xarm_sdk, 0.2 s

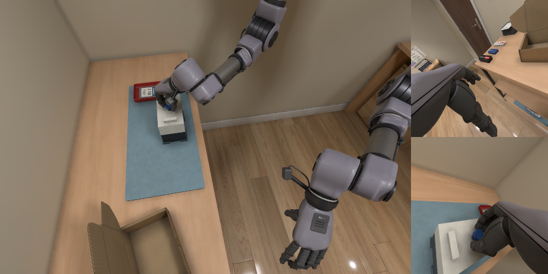R 478 -391 152, -1 0 -100, 6 -100 0, 28, tips 15 26 125, 22 69 126, 5 68 125, -12 43 55, -28 40 50. L 599 164 162, 10 -4 -99, -90 -43 -7, 96, tips 15 12 123, 26 -105 124, 5 -106 125, -16 -106 122, -40 -102 103. Base. Camera 782 39 749, -41 -33 -85, -63 77 0
right.set_servo_cartesian([478.3, -391.0, 152.1, -179.7, 0.6, 3.3])
right.set_gripper_position(245)
right.move_thumb(15.1, 25.5, 124.6)
right.move_index(22.4, 68.6, 126.2)
right.move_middle(5.0, 67.9, 125.3)
right.move_ring(-11.8, 42.6, 55.4)
right.move_little(-27.8, 40.3, 50.4)
left.set_servo_cartesian([599.2, 164.2, 162.2, -175.9, -4.2, -64.5])
left.set_gripper_position(850)
left.move_thumb(15.0, 12.0, 123.1)
left.move_index(25.9, -105.4, 124.4)
left.move_middle(5.0, -106.2, 125.3)
left.move_ring(-16.1, -106.4, 121.7)
left.move_little(-39.7, -102.0, 103.2)
base.move(0.0, 0.0, 0.0)

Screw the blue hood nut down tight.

right.set_servo_cartesian([476.7, -391.3, 151.3, -179.9, 0.1, 33.6])
right.set_gripper_position(258)
right.move_thumb(15.2, 24.8, 124.6)
right.move_index(22.1, 69.2, 126.1)
right.move_middle(5.0, 68.5, 125.3)
right.move_ring(-11.8, 40.1, 60.4)
right.move_little(-27.8, 38.8, 54.4)
left.set_servo_cartesian([599.2, 164.1, 162.2, -175.8, -4.2, -64.5])
